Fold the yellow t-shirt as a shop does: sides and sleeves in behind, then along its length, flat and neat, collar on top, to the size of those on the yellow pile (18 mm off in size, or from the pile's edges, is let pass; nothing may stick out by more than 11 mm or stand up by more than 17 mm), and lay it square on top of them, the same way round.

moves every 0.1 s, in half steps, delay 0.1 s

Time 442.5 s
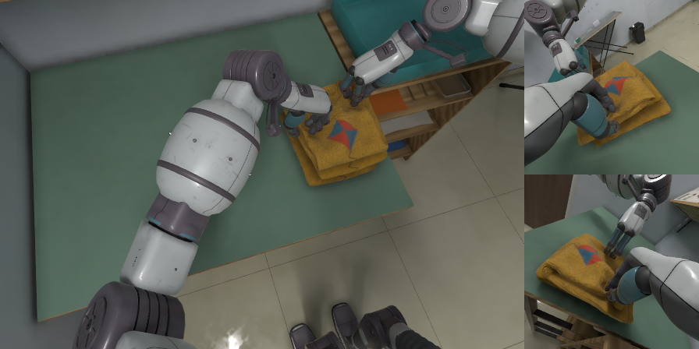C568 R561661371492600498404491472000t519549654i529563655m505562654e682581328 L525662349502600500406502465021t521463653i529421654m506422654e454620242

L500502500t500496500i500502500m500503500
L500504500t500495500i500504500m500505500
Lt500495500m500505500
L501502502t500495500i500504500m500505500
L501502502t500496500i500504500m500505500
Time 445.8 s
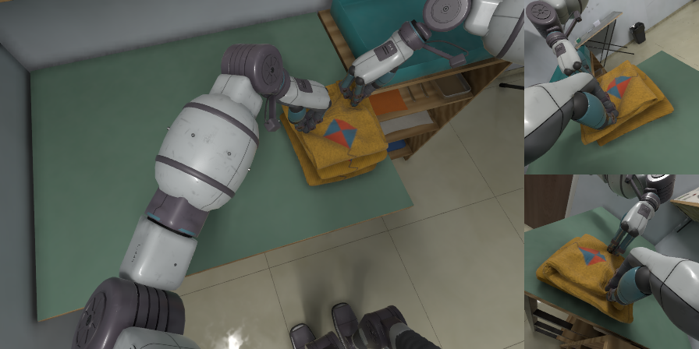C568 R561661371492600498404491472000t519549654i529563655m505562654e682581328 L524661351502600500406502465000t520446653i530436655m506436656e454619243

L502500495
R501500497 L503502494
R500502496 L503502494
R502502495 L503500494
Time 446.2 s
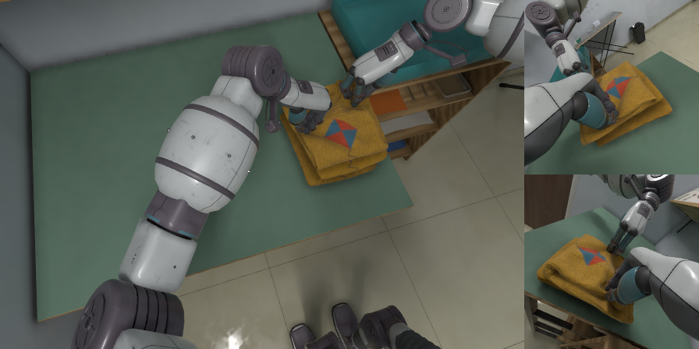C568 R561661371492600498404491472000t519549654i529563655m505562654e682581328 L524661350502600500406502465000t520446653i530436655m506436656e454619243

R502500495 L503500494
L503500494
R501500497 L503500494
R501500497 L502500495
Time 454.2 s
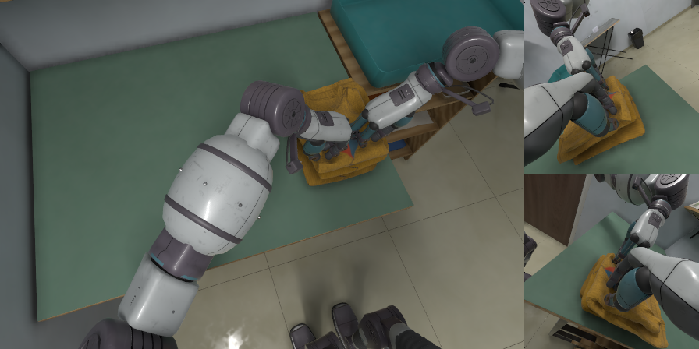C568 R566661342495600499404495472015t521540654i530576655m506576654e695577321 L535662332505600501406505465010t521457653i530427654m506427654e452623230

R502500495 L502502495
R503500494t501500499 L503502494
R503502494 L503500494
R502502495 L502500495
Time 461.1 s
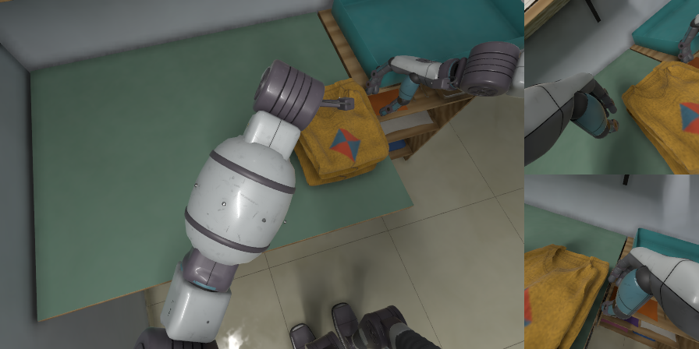C568 R578666375468594489468500595049t521523653i530593655m506594654e704586306 L509648350500600500515500401015t521460653i530424654m506425654e466634227

R495500498m499499500
R492498498500502500500
R492500498m500499500
R491500496498502501500m501500500
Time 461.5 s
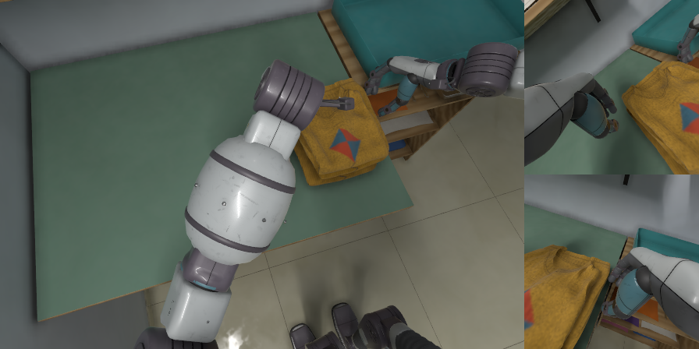C568 R577666374468594489469500595049t521523653i530593655m505593654e703587306 L509648350500600500515500401015t521460653i530424654m506425654e466634227

R489500497
R488500495500502500500
R488500495
R489500497500502500500
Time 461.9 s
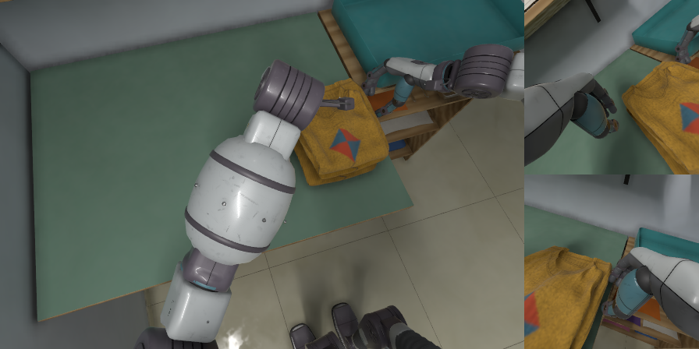C568 R575666373468594489470501596049t521523653i530593655m506593654e702588307 L509648350500600500515500401015t521460653i530424654m506425654e466634227

R489500497
R491500496
R491500496499502498500
R491500496
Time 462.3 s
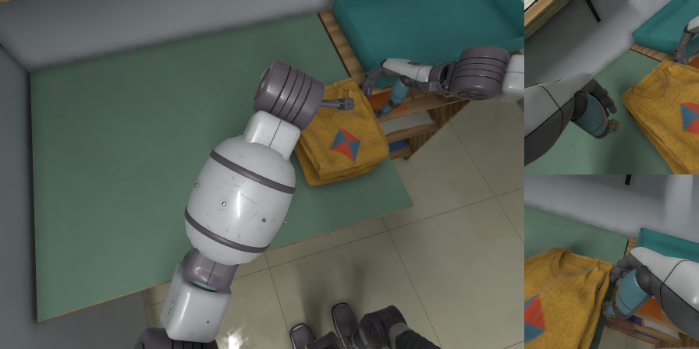C568 R573666373468594489471501596050t521523653i530593655m506593654e701589307 L509648350500600500515500401015t521460653i530424654m506425654e466634227

R489500497
R492500498498502501500i500500499
R495500498
R495502498i500499499
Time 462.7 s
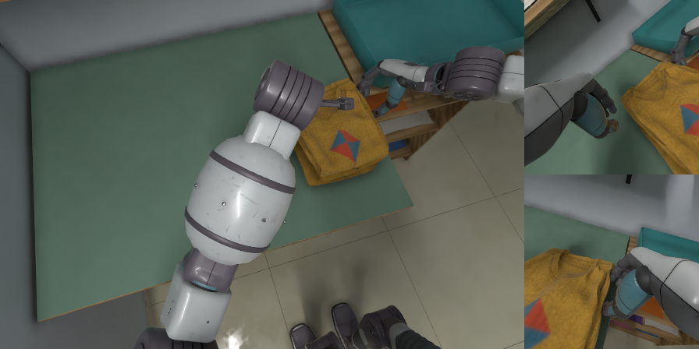C568 R571666372468594489473502596049t521523653i530593654m506593654e700591307 L509648350500600500515500401015t521460653i530424654m506425654e466634227

hold
Ri500500501
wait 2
R500500500t501499500
Rt501501500i500498500 Lt500501500i500499500m500498500
R503500501t501505500i500495500m500496500 L499500503t500503500i500497500m500496500
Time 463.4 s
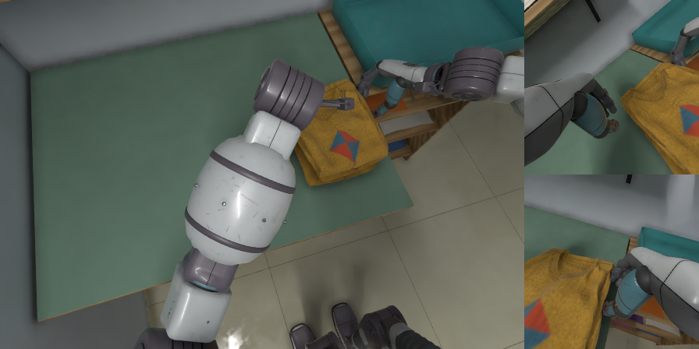C568 R570666372468594489473502596049t521523653i530593655m506593654e699591307 L509648350500600500515500401015t521460653i530424654m506424654e466634227

R506500503t500508500i500491500m500493500 L500500509499498498500m500497500
R509500504t500511500i500490500m500490500 L500500513498498496500
R511500503t500510500m500490500 L500500516498498496500
R508498502t500504500i500494500m500495500 L500502516498498496500
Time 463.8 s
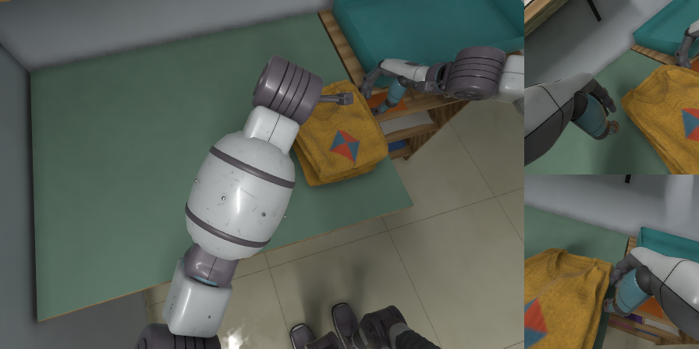C568 R572666372468594489473502596028t521534653i530582655m506583654e700590307 L509648353502600499516499401021t521463653i530421654m506421654e467634229

R508498502t500503500m500496500 L500502518499498494500
R506498503t500505498i500494498m500498499 L499502519499498494500
R505498502t500500499i500499500m499500500 L500504521497496495500
R504492503t500501500i500498500m499500500 L500504521497496495500
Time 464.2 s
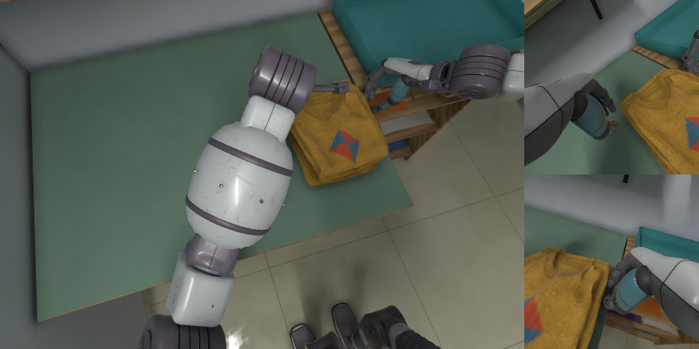C568 R574666373468594489473502596019t522538653i530577654m506579654e701590307 L509648356506600498517497402021t521463653i530421654m506421654e468634232

R502482504499498498500t500506499i500497499m500498499e503484510 L501504522499498494500
R500474504t501513497i500492497m501496498e501480515 L502506521499498494500
R499470507498498496500t500499500i500503500m500500501e500480513 L502508521499496494500
R498472508498496496500t499494502 L501508522497496495500
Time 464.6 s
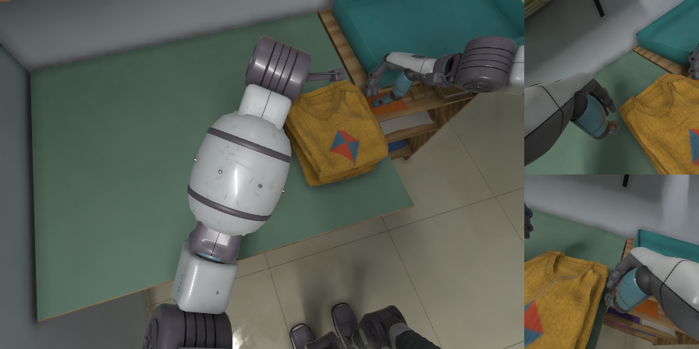C568 R574661374469594488472503596009t522545651i530573653m506577653e702586309 L509650361511599496520494402021t521463653i530421654m506421654e471634236

R496472509m500502501 L501504522499496494500
R492486511496496497500t500497501 L502510521498496492500
R485490519494496497500 L502510521496496493500
R477490526494496494500 L502508521497498495500
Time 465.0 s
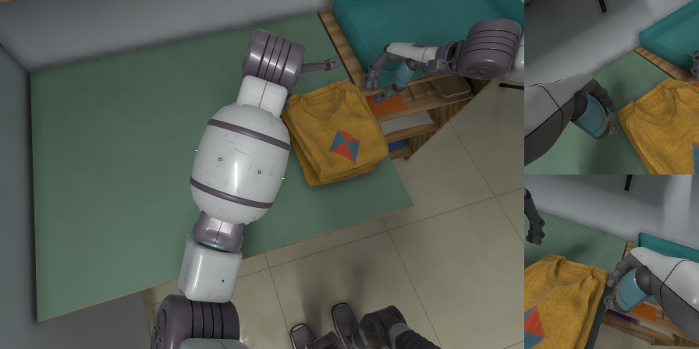C568 R572657377471595485469506595020t521538653i530579654m506579654e699584312 L510651366516598494522491403021t521463653i530421654m506421654e474633240

R471494531494496494500 L503512519498498492500
R464496535495496496500 L503510519498496492500
R462494536495496496500 L502508517499496494500
R465496532495496496500 L504510516499496494500
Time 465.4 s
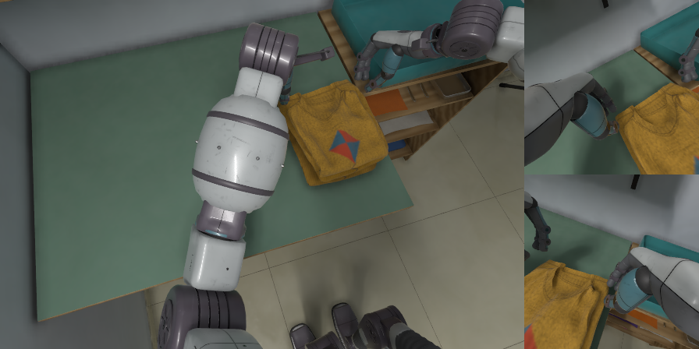C568 R566656383475595481467510594021t521538653i530579654m506579654e693585317 L511653370521597493524488404021t521463653i530421654m506421654e476633243

R468498529495496496500 L504512516497498495500
R474500523497496495500 L506512515497498495500
R478498518498498496500 L505512513498498496500
R482504512496498497500 L504514512498498496500
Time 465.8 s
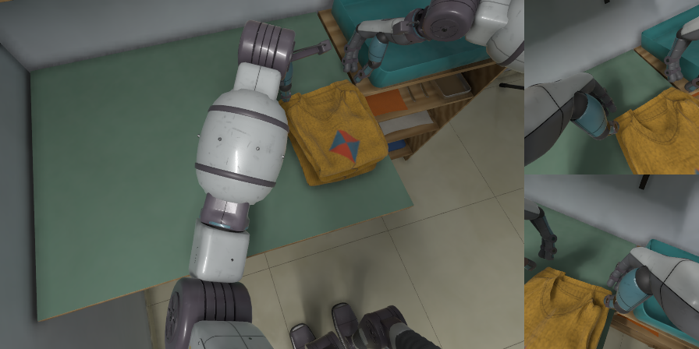C568 R560655389479595477464515592021t521538653i530579654m506579654e684587323 L512656373526596491525485404021t521463653i530421654m506421654e478633246

R485506510 L503514510498498496500
R488510511499500498500 L505514509498498496500
R489514508498500496500e482500512 L505514509498498496500
R490514507 L505512509498498496500
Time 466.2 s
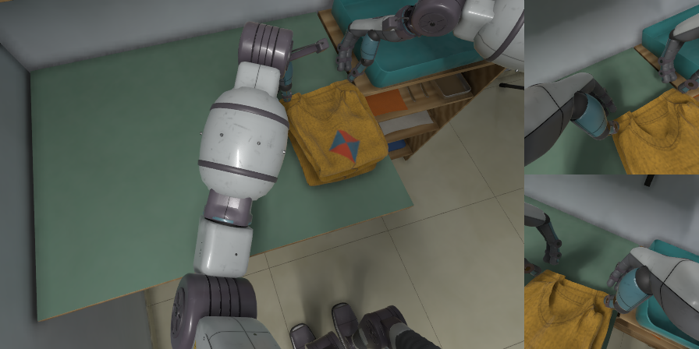C568 R557657391481595474464517592021t521538653i530579654m506579654e679588326 L513659375528595490526482405021t521463653i530421654m506421654e480633247

R491514505497500499500 L504510507
R492514502497500499500 L503508505499500498500
R495514503499498498500 L503508505498500496500
R498510501 L502506504
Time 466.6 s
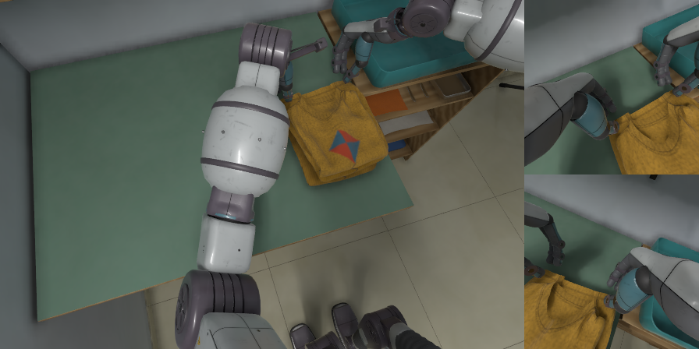C568 R555660392482594472464520591021t521538653i530579654m506579654e675589327 L514661377530595489526480405021t521463653i530421654m506421654e482633249

hold
R500500500
hold
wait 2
R500502500 L500504500
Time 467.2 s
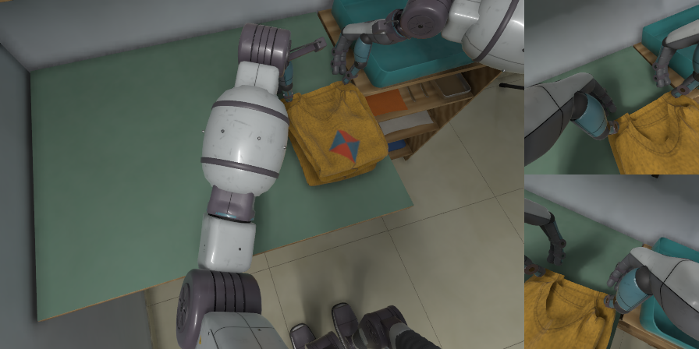C568 R555661392483595473463520591021t521538653i530579654m506579654e675589328 L514662377531594488526480405021t521463653i530421654m506421654e482633249

R500506500 L500506500
R500510500 L500508500
R500510500 L501510502
R500510500 L501512502
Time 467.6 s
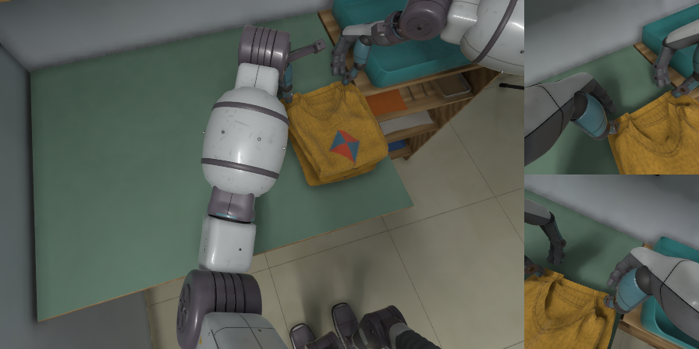C568 R555663392483595473463520591021t521538653i530579654m506579654e674590327 L514663377531594488526480405021t521463653i530421654m506421654e482634249

R500512500 L501512502
R500510500 L500510500
R500508500 L500506500
L500504500
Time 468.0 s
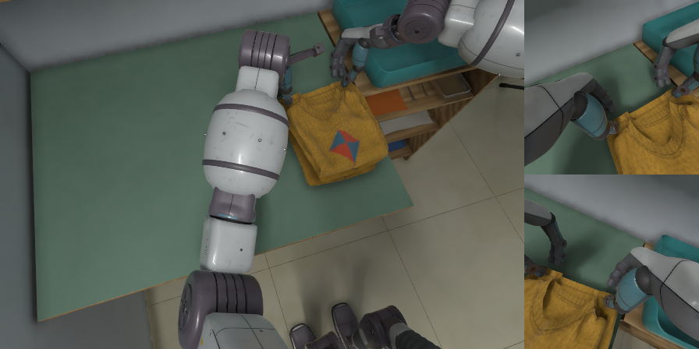C568 R555665392482595473463520591021t522537653i530579654m506579654e674591327 L514665377531594488526480405021t521463653i530421654m506421654e483634248

hold
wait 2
Rt499500500 Lt500500501
hold
L501504502
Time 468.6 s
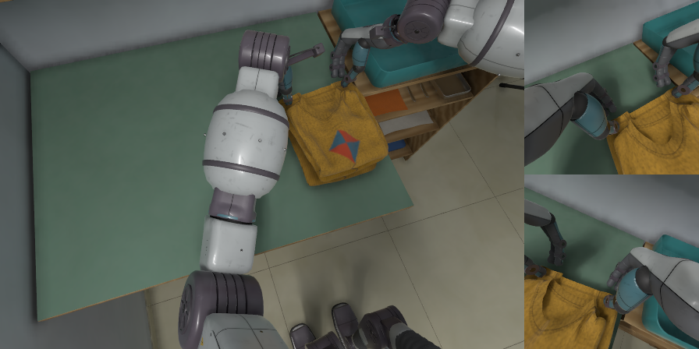C568 R555665392483594472463520591021t522537653i530579654m506579654e674591327 L514666377531594488526480405021t521463653i530421654m506421654e483634248

L503506501
R499504498
L503506501t501499500
R497504499
L504506503
R495504498 L506508503
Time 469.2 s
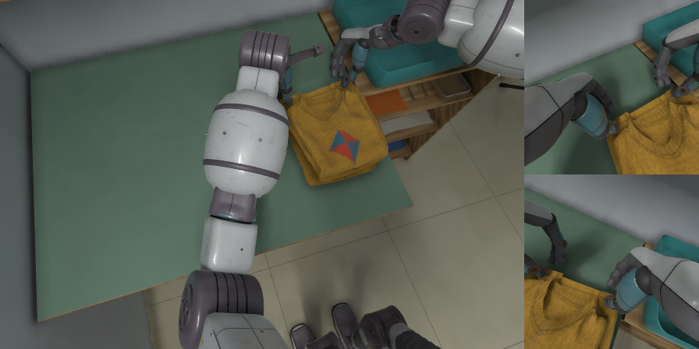C568 R555665392483595472463520591021t521537653i530579654m506579654e673591327 L515666377531594488526480405021t521463654i530421654m506421654e483634249

R493504499 L506508503
R492506498 L508508502t502499499
R492506498 L509508504t503499499
R490506498t502500500 L509508504
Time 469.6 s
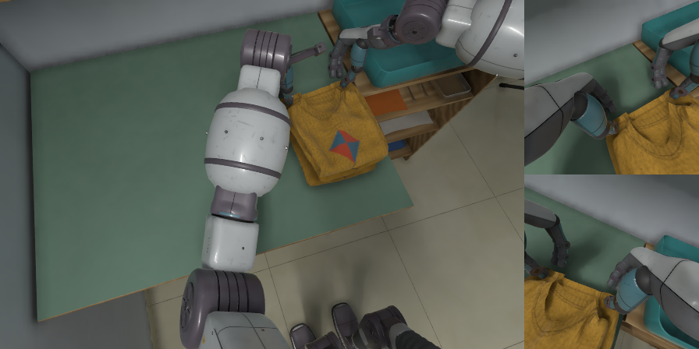C568 R554665392483595472463520591021t519537653i530579654m506579654e673591327 L515666378531594488525479405021t520463653i530421654m506421654e483634249

R490506498t503501500 L507506505t504498500
R492506498t504501500 L506506503
R493504499 Lt504498500
Rt504502500 L504506503
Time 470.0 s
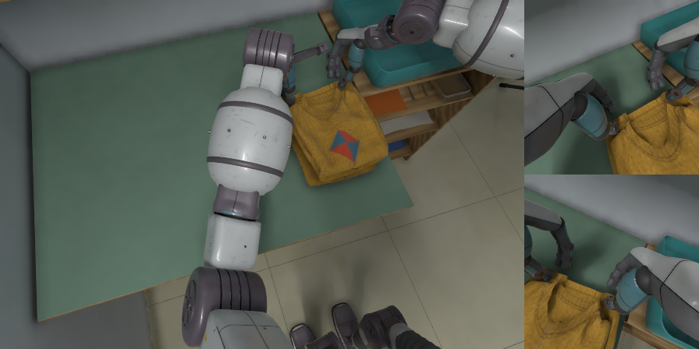C568 R552665391483595472463520591022t520536653i530579654m506579654e672591328 L516666378531594488525479405022t520464653i530421654m506421654e484634250

R497504499t504502500 Lt504498500
hold
Lt504497500
hold
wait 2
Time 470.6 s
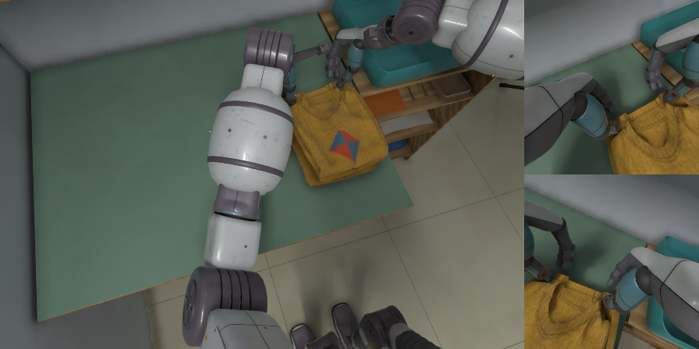C568 R552665391483595472463520591021t522537653i530579654m506579654e671592328 L517666378531594488525480405021t522463654i530421654m506421654e484634250

Rt501501500 Lt502497500
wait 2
Rt500501500 Lt501497500
R497504499 L504506503
R496504500
R496504500 L506506503
R493504499 L506506503t502497499e498498501
L506506503e489494501
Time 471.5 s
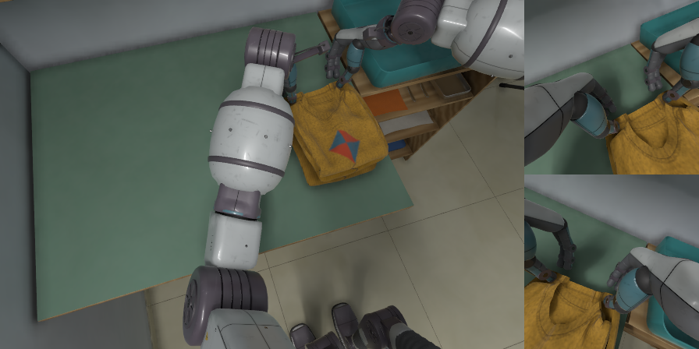C568 R552665391483595472463520591021t521537653i530579654m506579654e671592328 L517666379531594488525479405021t521463654i530421654m506421654e485634250

R495504498 L505506504e483492502
R495506498 L504506503e480492501
L504506503e487494500
hold
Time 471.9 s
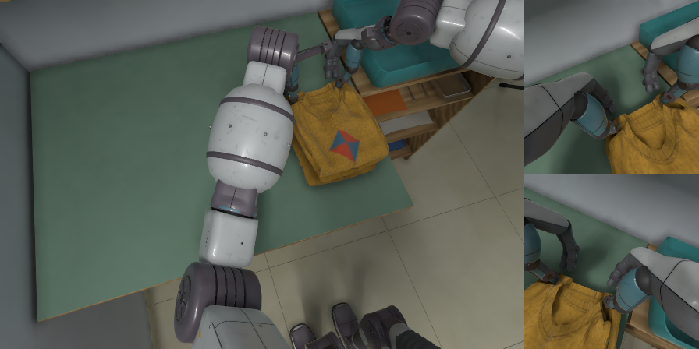C568 R551665391483595472463520591021t521537653i530579654m506579654e671592328 L518666379531594488525479405020t521462653i530421654m506421654e481632251

hold
Rt502502500 Lt502498499
Lt502499500
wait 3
R498504501
hold
hold
R497502499 L500502500
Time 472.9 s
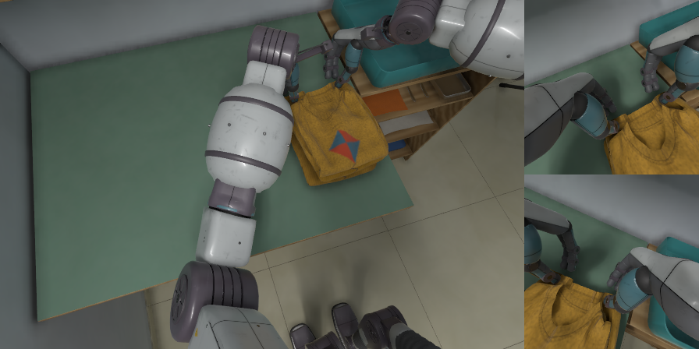C568 R551665391483595472463520591021t521537653i530579654m506579654e670592328 L518666379531594488525480405020t521462653i530421654m506421654e480631251

R497498499 L500500500
R498496501 L501498502
R500494500 L501496502
R500492500 L500494500t501500500
R500490500t500499500 L500490500
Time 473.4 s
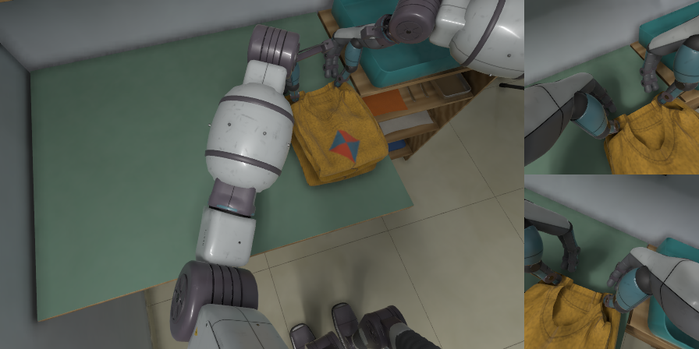C568 R550663391483595473463520591020t522539653i530579654m506579654e671591328 L519665379531594488525480405020t523462653i530421654m506421654e480631251

R500490500t499499500 L498488501t499501500
R502488499 L498486501
R503486501 L499486498t498501500
R503486501 L499484498
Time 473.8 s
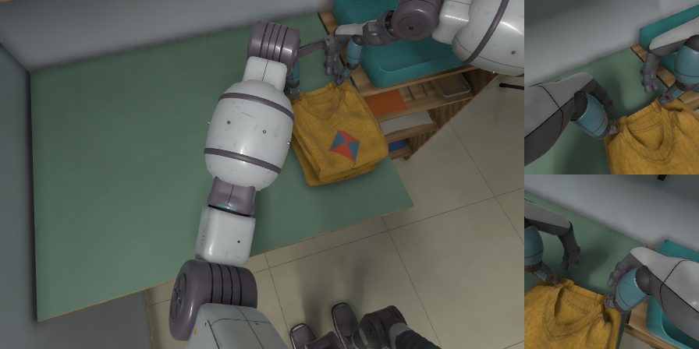C568 R550661391482595473463519591020t522538653i530579654m506579654e671591328 L518662379531594489526480405020t522462653i530421654m506421654e480631252

R502486499 L499486498
R500488500 L500488500
R502490499 L500490500
R504490495502500499500e508488502 L499488494500500504500
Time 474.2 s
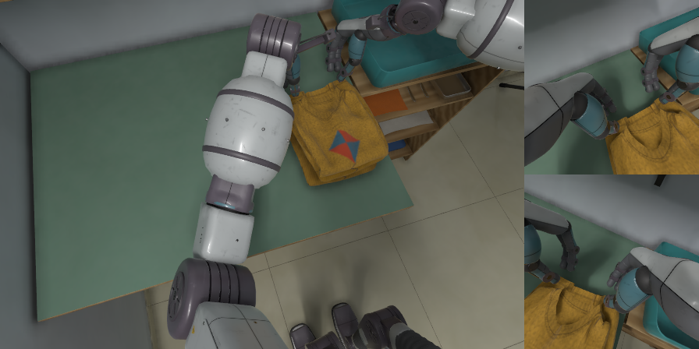C568 R551657391482595473463519591021t522538653i530579654m506579654e672589329 L518658379531594489526480405021t521463653i530421654m506421654e479630253

R509486491504500498500 L496486488501502506500
R513482486507500496500 L495482482504502507500
R516480483509500495500 L493480479505502509500
R519478481510500497500 L494478476506504511500
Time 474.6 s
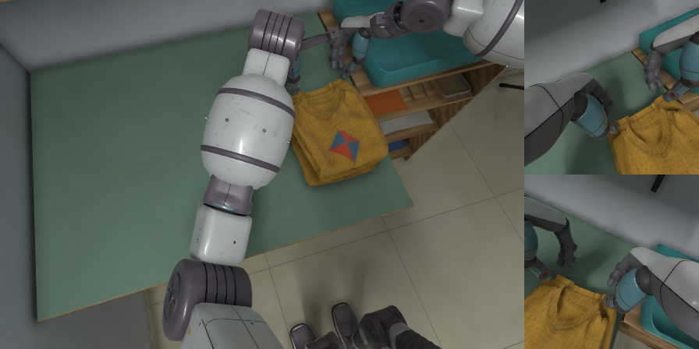C568 R553654389484596477464516592021t522538653i530579654m506579654e676587328 L517655377526596490526483405021t521463653i530421654m506421654e477630250

R521478480510498497500 L493476474507504512500
R524486478510498497500 L492482468505506513500
R527490479510498497500 L491488466504506512500
R528492476509498495500 L488492465504506512500
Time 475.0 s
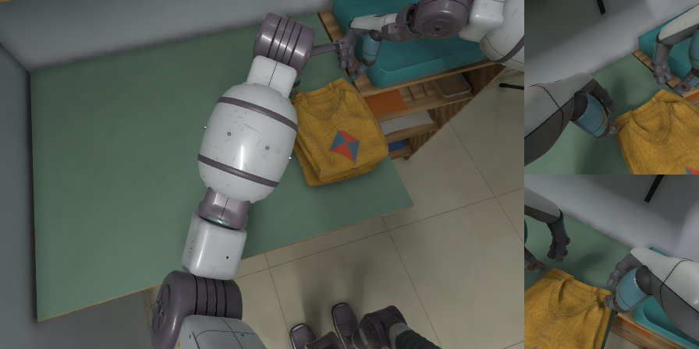C568 R557650385486598483464511593021t522538653i530579654m506579654e681585326 L515650372518598494524490403021t521463653i530421654m506421654e474630247

R528494476509498495500 L489494463503506510500
R530496475507498496500 L488494461503506510500
R532496476507498496500 L490494460503506510500
R531496477507496496500 L492496459502506508500
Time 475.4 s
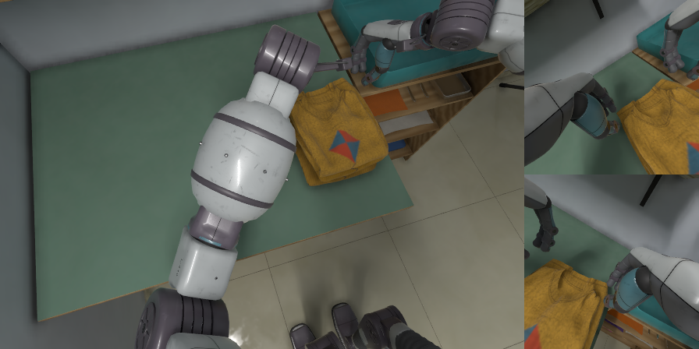C568 R564649380489599490463505593021t522538653i530579654m506579654e688584322 L512649364510599497520495402021t521463653i530421654m506421654e469631240

R531498477505498497500 L492498459502504508500
R530500480505498497500 L491500462502504508500
R525500482505498497500e526484489 L493500465501504506500
R521500484504498498500 L492500472502504504500
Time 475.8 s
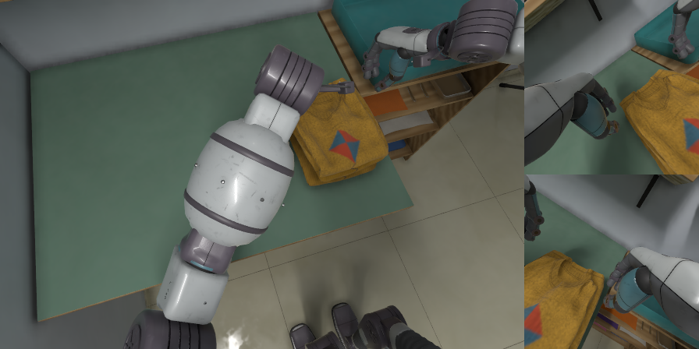C568 R570648376492600495461501592021t522538653i530579654m506579654e695582318 L510648355503600499517499401021t521463653i530421654m506421654e464631232

R517500489504498498500 L495500478502502504500
R510502493
L498500496
hold
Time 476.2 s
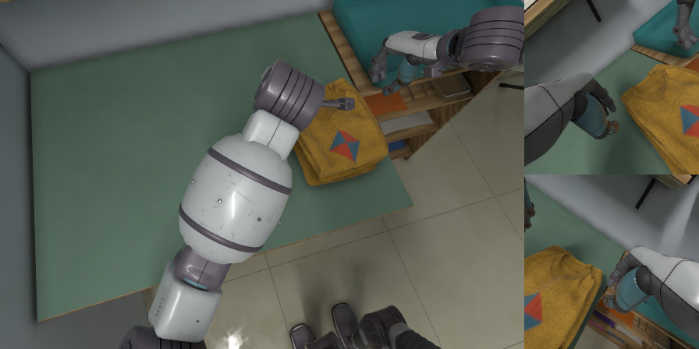C568 R574648373493600498460499592021t522538653i530579654m506579654e698579316 L509648350500600500515500401021t521463653i530421654m506421654e462631228

hold
R493500504501502502500
R484502508504504503500
R479504511505504504500
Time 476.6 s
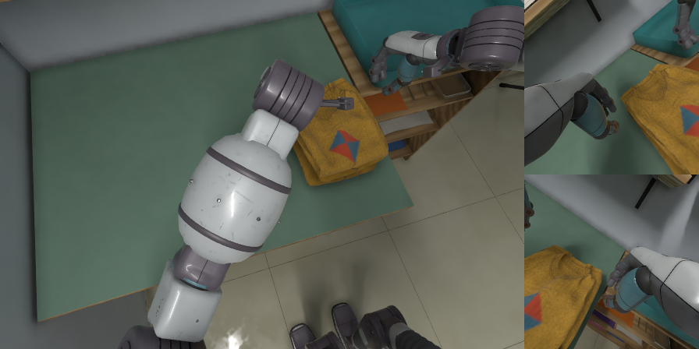C568 R573648374493600498460499592021t522538653i530579654m506579654e698580316 L509648350500600500515500401021t521463653i530421654m506421654e462631228

R474504511506504506500
R473506512506504508500
R473508512507506510500
R474508514509506509500
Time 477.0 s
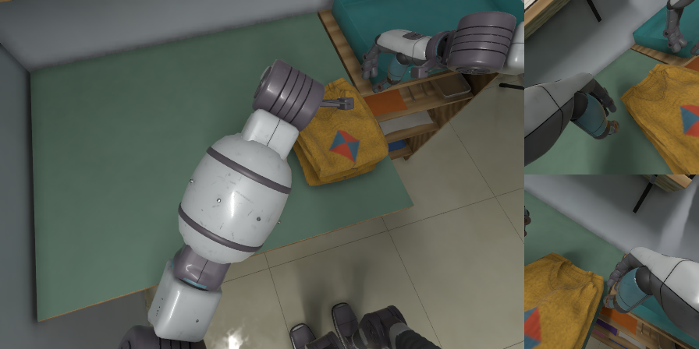C568 R568649376488599502463494593021t522538653i530579654m506579654e694584317 L509648350500600500515500401021t521463653i530421654m506421654e462631228

R473508512509506509500
R476510510510506510500
R480512509510506510500
R486514508507506510500
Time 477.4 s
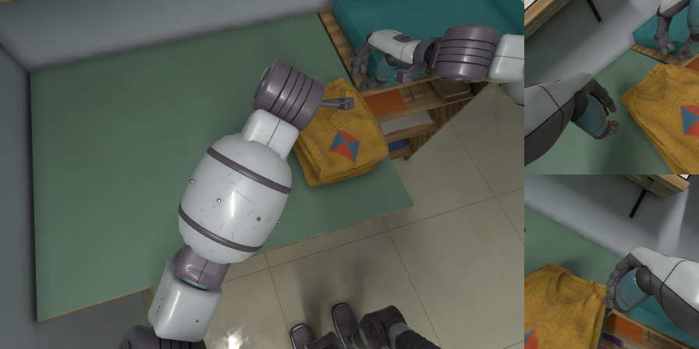C568 R561651380481598511469484594021t522538653i530579654m506579654e690591316 L509648350500600500515500401021t521463653i530421654m506421654e462631228

R488514507506504506500
R491516505504502503500
R491518505
R495516503
